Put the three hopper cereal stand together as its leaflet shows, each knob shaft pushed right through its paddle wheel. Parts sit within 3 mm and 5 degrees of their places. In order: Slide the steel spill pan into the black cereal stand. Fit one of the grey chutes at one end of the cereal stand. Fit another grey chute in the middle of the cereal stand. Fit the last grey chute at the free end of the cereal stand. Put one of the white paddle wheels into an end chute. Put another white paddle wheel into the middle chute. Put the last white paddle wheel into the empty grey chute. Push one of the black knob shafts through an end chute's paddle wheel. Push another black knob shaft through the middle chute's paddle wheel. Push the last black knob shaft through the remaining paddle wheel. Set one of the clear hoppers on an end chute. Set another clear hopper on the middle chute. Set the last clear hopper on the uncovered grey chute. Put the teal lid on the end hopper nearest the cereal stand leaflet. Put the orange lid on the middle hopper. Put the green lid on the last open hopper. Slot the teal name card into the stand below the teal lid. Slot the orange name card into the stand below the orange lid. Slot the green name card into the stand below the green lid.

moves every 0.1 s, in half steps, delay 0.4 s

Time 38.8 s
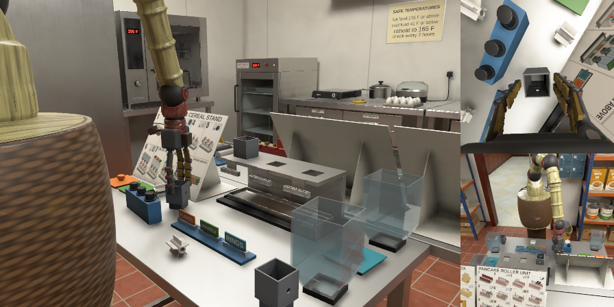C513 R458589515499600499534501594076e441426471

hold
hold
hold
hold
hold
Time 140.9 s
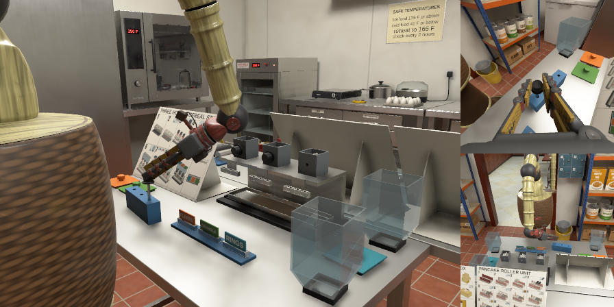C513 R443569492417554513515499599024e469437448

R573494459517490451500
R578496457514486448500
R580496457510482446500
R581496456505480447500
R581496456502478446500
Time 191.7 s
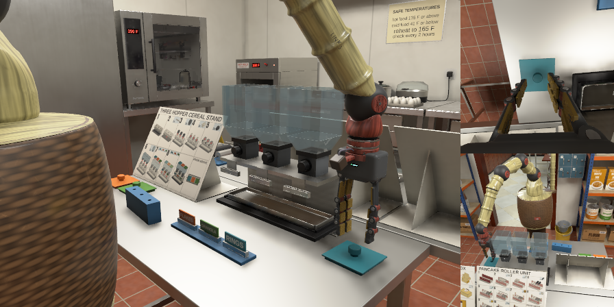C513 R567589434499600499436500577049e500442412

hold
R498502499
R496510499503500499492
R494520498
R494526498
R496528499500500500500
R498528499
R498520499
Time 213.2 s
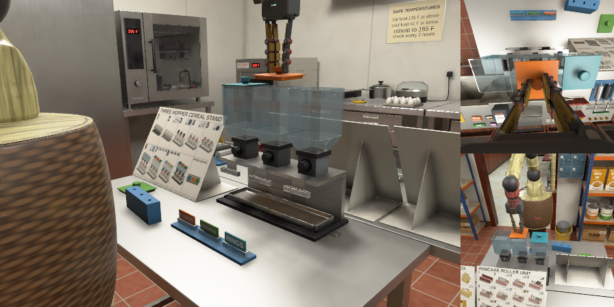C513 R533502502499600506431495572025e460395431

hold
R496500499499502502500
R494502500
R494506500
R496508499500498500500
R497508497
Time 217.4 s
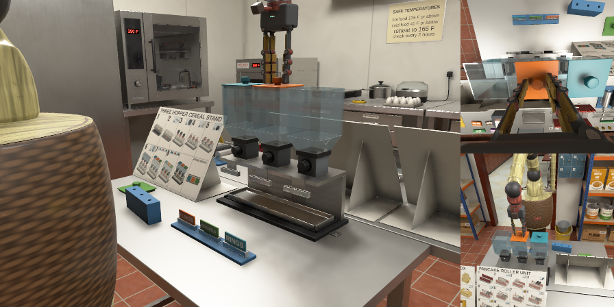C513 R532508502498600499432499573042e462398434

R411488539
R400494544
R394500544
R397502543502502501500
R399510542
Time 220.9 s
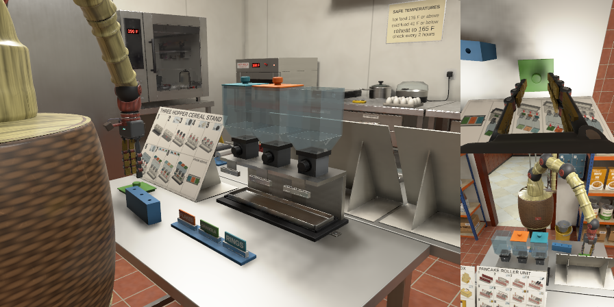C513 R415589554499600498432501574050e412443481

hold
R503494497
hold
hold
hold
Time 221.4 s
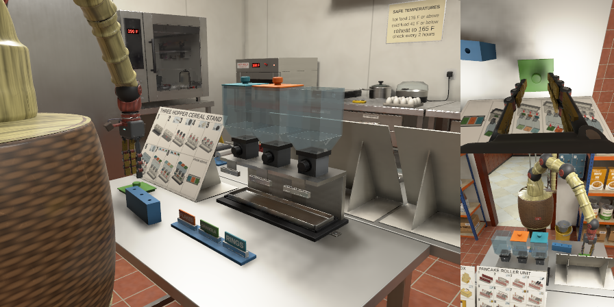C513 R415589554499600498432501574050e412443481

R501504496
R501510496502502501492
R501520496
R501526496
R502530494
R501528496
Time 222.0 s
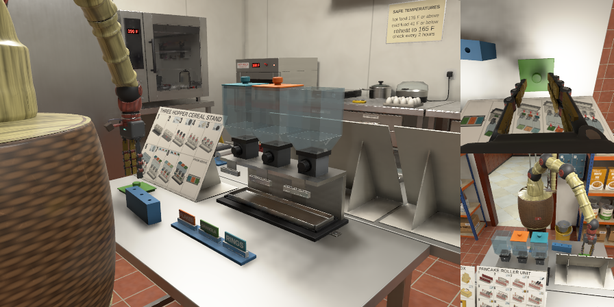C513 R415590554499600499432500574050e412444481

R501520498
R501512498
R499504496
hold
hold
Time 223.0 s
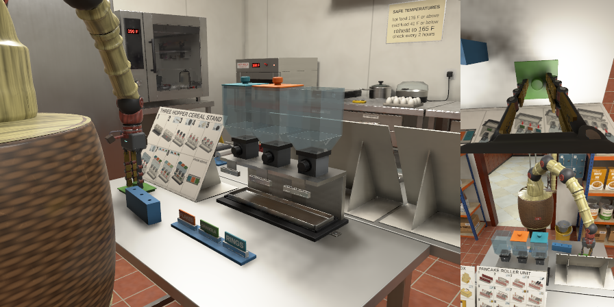C513 R415599554499600499433500574042e412451483

hold
hold
hold
hold
hold
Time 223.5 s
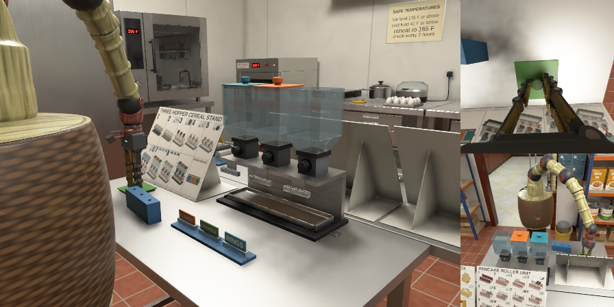C513 R415599554499600499433500574026e412452483

hold
hold
R499494496
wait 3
R503484497
R506470496
R516446491502500501500
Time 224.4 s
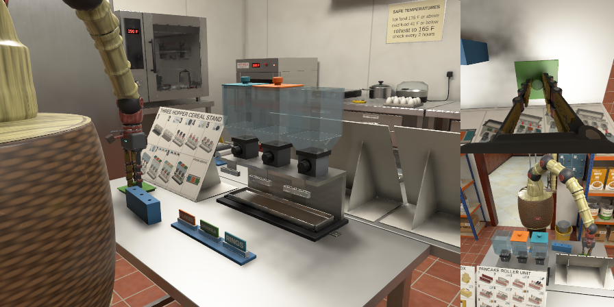C513 R415599554499600499433500574025e412451482

R527426482
R543410474
R551406469
R556406466497498501500
R555406468
R557404469
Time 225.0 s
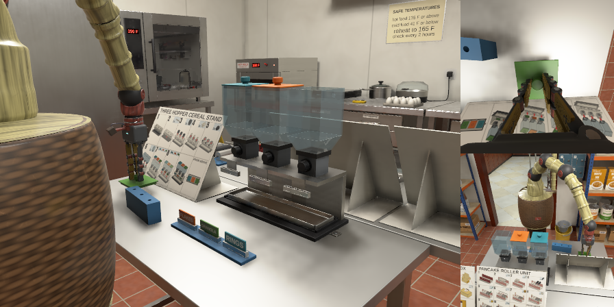C513 R418590552499600500433499574025e414442479

R555404468
R555404468500500500500
R556404466
R558404467
R558404467
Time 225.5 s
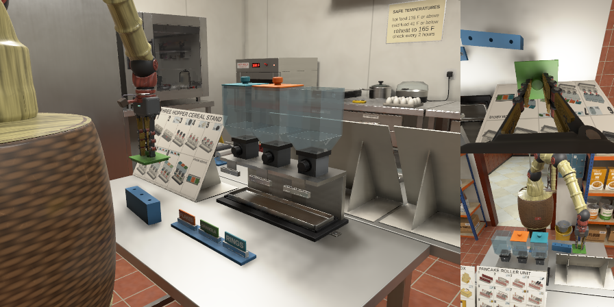C513 R432566544498600500432498574025e421422469

R557404469
R555404468
R556404466500502500500
R558404467
R558404467
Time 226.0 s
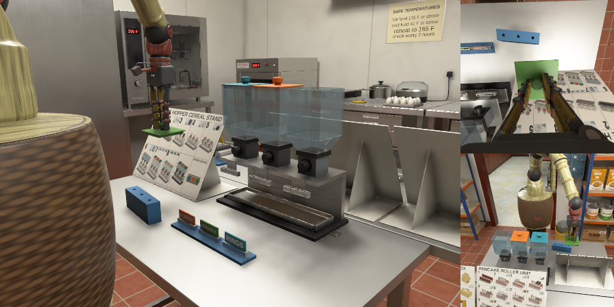C513 R447542536498600501432498574025e427405457

R558406467
R558406467
R560412466
R569428460500502500500
R581446454
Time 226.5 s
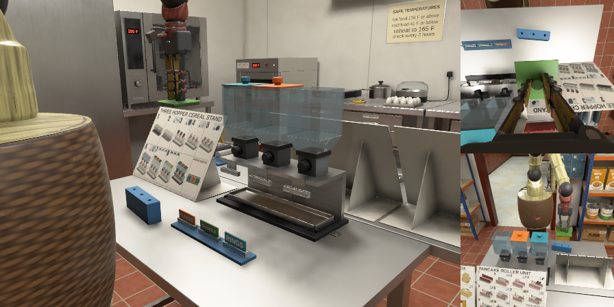C513 R461518529497600502433497574025e431392444

R589464448500502500500
R596472448
R597480444500502500500
R597484444
R597488444501502498500
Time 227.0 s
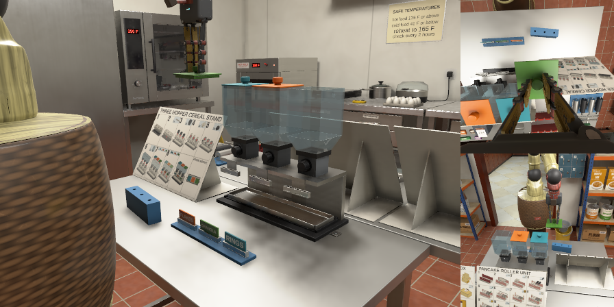C513 R478499519497600502433496575025e435385433

R597492444
R597494444501500498500
R597498444503500499500
R597498444
R597500444501500496500
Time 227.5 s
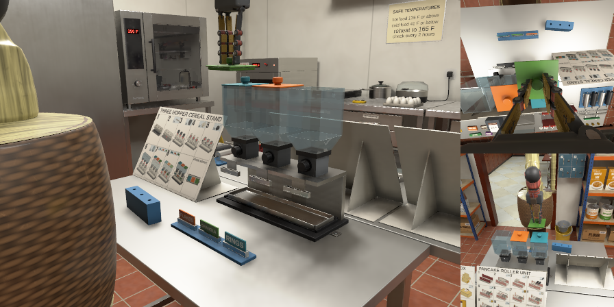C513 R503495506496600503435495575025e444384428

R596500446
R592506447
R587514449501498498500
R581522456
R558524467
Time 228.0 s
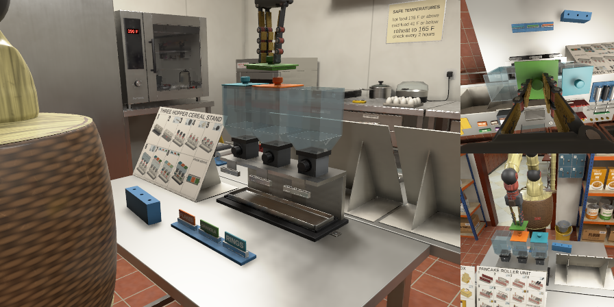C513 R529495492497600505435494575025e456388424

R532520479501500496500
R510508491
R497500497
R494496500
hold
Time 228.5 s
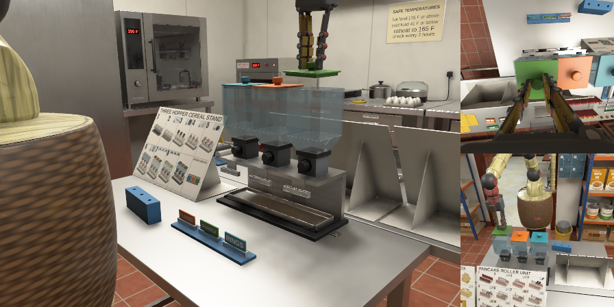C513 R551500480497600506434494575025e469395422

hold
Re508522507
hold
hold
R494496500
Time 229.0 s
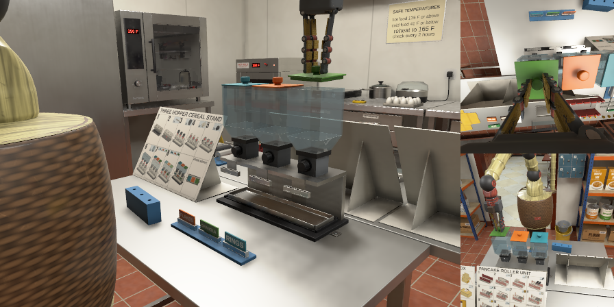C513 R553501479499600506434495575025e470395422

R493500502498498499500
R495504502497498501500
R495506502497498501500
R496508501
R496508499
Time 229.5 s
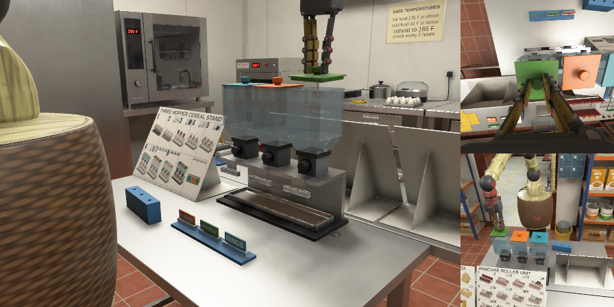C513 R553502479499600506434494575025e470396422

R496506499
R496506499
R495506496
R496502492
R496498492498500499500
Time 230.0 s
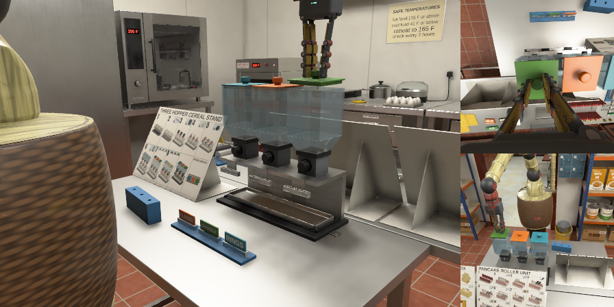C513 R553504480498600504433495574025e470398423

R497498497494500500500
R496502501492500499500
R497504503492500499500
R497506501494500500500
R496504499
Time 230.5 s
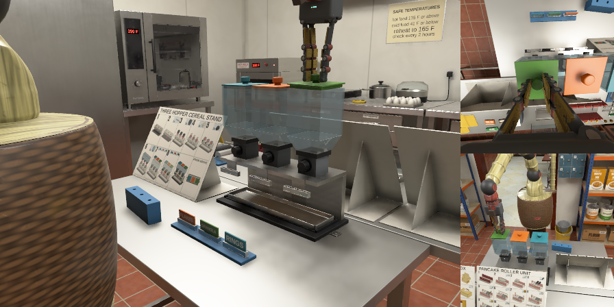C513 R553506479498600504433496574025e471398423

R496500499
hold
hold
R496496499
hold
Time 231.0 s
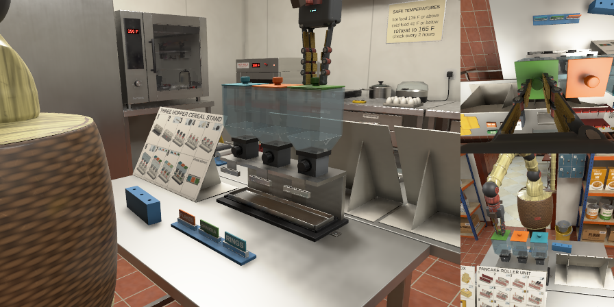C513 R553509479498600498433500574025e472400426

R494498500
R491498501
hold
hold
R496496499
R496498499500500500516
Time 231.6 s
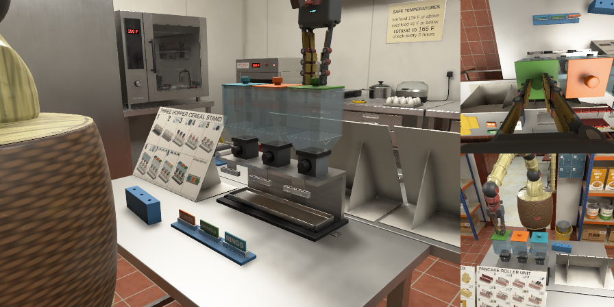C513 R552509479498600498433500574025e472400425

hold
R496496499
hold
hold
hold
hold
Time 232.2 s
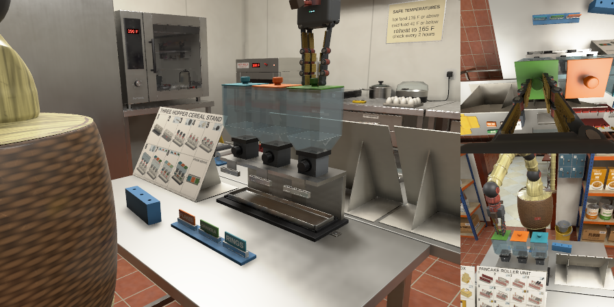C513 R552509479498600498433500574027e471400425

R496496499
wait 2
R496486499
R497474497502500501500
R494458494
R486452487504500499540
R465460473511500491540
R443478457518500483540
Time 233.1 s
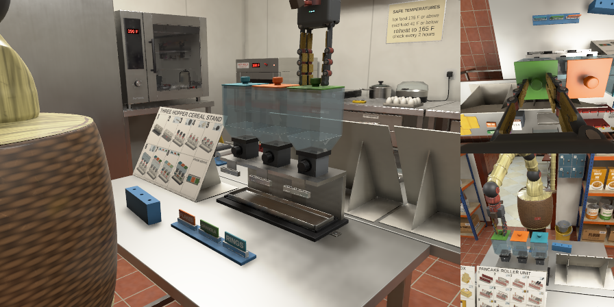C513 R552508479498600498433500574042e471400425

R426502445515500474540
R424520443510500470538
R429544448506500470500
R441566457503500472500
R448584461505500474500
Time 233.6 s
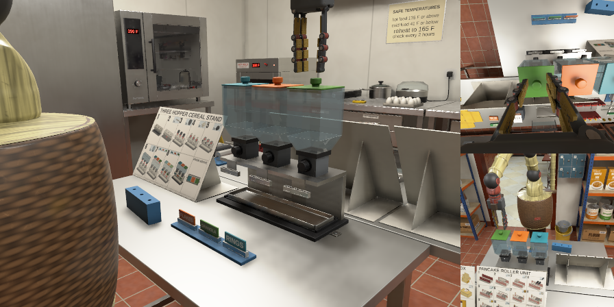C513 R546500474504600506433498574045e461389417

R452592467509500480500
R453594465511498485500
R453596463515498488500
R453596463518498489500
R455598466518498489500
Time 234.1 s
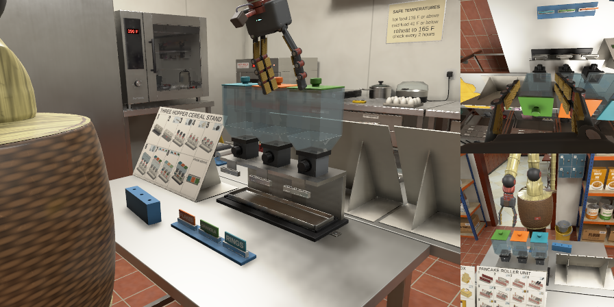C513 R529514461530594513434511574083e441382406

R457598466518496489500
R457598466519496487500
R455598466519498487500
R457598466517498487500
R455598464517498489500
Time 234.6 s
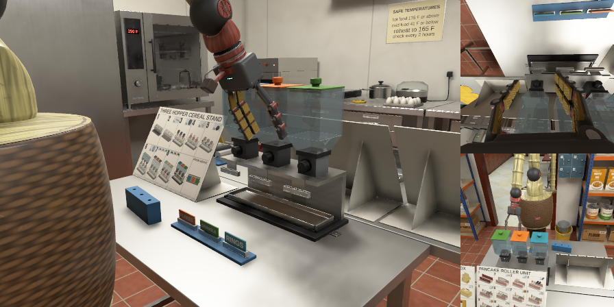C513 R518540453541588526434508575083e442391404

R455600464518498489500
R458596467517498489500
R463592471515500488500
R474574478511500491500
R484554486
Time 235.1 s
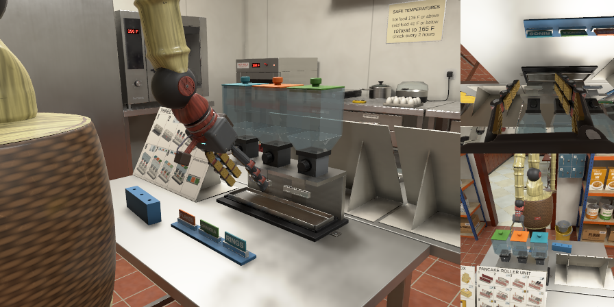C513 R506566445549577541433503574083e453410406

R496526492
R497508497500500500500
Re507504504
hold
hold
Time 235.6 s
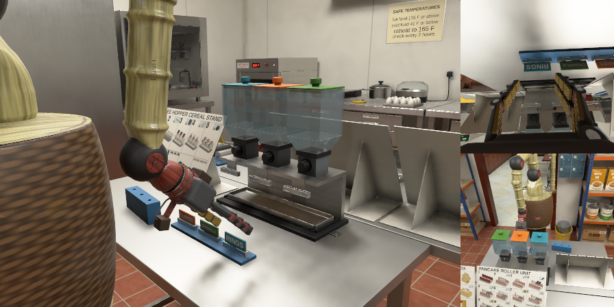C513 R498587439554568550432499574083e464435405

hold
R499498497
R499500497
R498506499501500498500e510512508
R496514501501500498496e519524513
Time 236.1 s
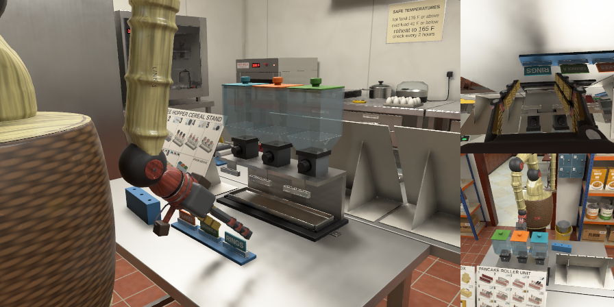C513 R498588438554568550432499574083e465437405

R494526500501500498500e530536519
R494530500501500498500
R496526499e526534515
R498514499e525522513
R499506497e514512509
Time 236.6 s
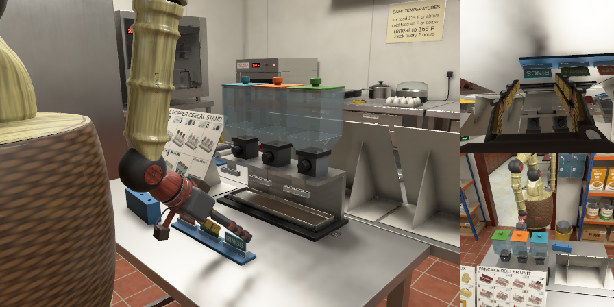C513 R498591438554568550432500574083e467439406

hold
hold
R496496499500500500480
hold
hold
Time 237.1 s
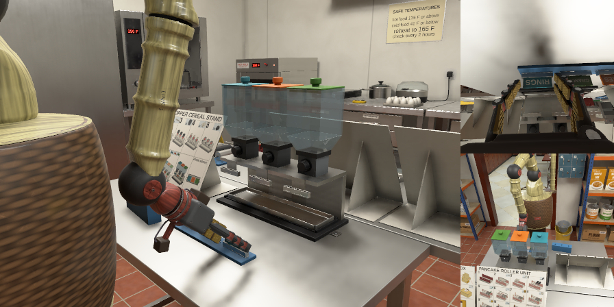C513 R498596439555567550432500574079e473446409

hold
hold
hold
hold
hold
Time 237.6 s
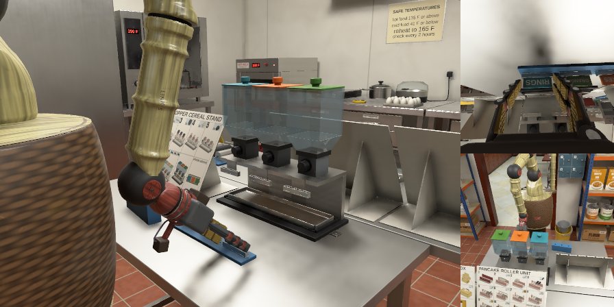C513 R497596438555567550432500574070e473446409

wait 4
R500498500
hold
hold
R500486500
R500472500
R499454504
R495442513
R492438542502498501500
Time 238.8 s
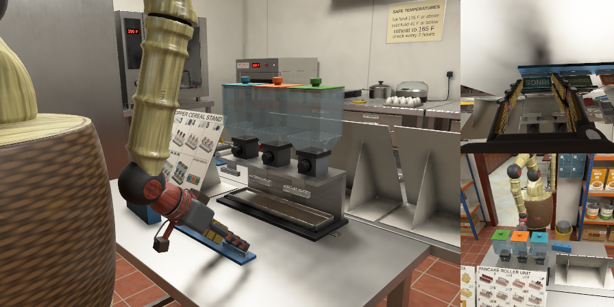C513 R497596438555567550432500574068e473446409

R489442570501496503500
R486452592501496503500
R484458604503494503500
R482462608503496503500
R485460607503496505500
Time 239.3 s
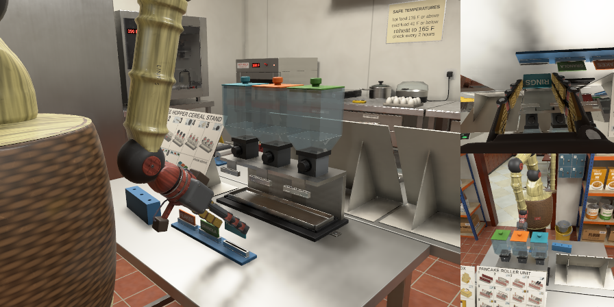C513 R497585442554567550432499574068e468434411

R485460607505498504500
R485460607505500504500
R485460607503502503500
R485462605503502503500
R489466600506502502500
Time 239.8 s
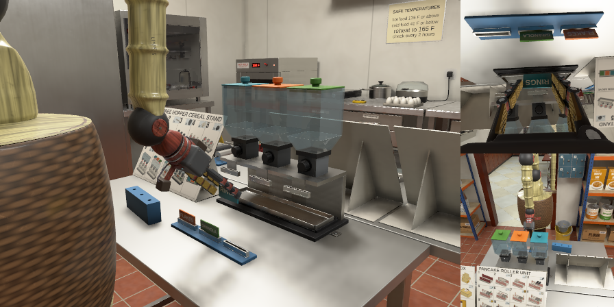C513 R494575469551568552430497572068e454423428

R496470592506502502500
R509482573
R522496552
R526504530
R522502516
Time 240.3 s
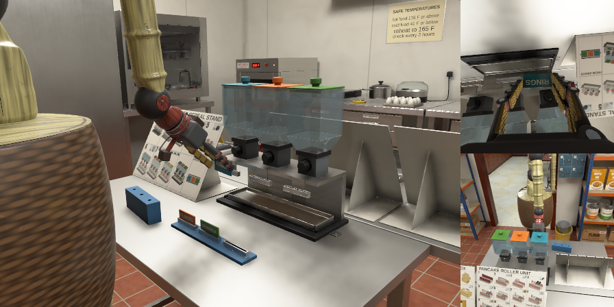C513 R490566497550568554432493573068e443417439

R511500506
hold
R499496497500502500500
hold
hold
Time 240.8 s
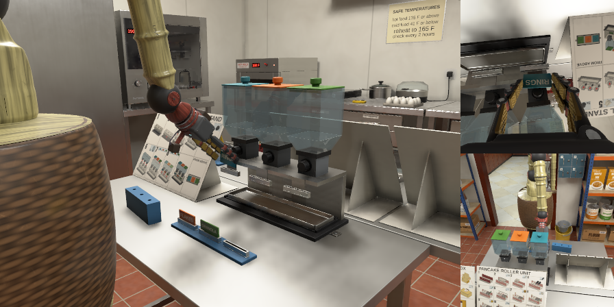C513 R495565510550567554432492573068e443419444

hold
hold
R502496494
R502496494
hold
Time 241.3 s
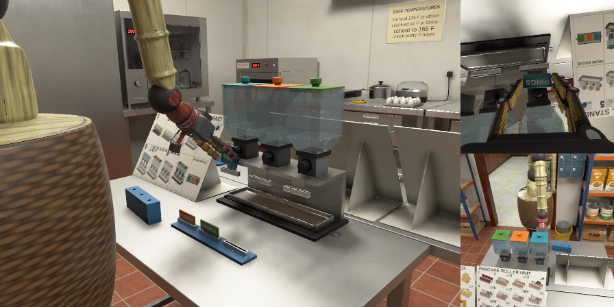C513 R495565511551567554433492574068e443419444

R501498496
hold
hold
hold
R499502497
R497506497499500502500
